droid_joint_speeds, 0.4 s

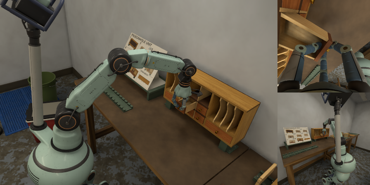R joints 36 30 67 6 74 154, 474 -335 180, 2 -1 -100, -98 19 -3, 11, tips 0 -14 146, 12 6 145, -12 6 146. Torso joints 230. Base. Camera -439 -787 943, 63 53 -57, 67 -74 6

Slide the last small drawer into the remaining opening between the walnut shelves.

[-0.03, 0.14, -0.24, -0.01, 0.10, 0.05, 1.00, 0.000, -0.046, 0.024, 0.043, 0.037, 0.030, -0.045, 0.040, 0.030, 0.000, 0.000, 0.000, 0.000]
